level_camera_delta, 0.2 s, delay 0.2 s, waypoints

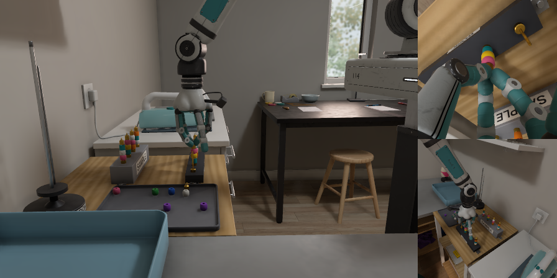R -48 220 863, -1 100 0, -100 -1 1, 0, tips 0 -6 145, 106 -34 134, 7 7 146, -6 5 147, -107 -35 134. Base. Camera 313, 0 24 97, 100 2 0

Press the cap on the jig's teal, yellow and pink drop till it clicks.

R504513499500500499500t500502499i500500500m495497498r506496497l498499497 B499500500
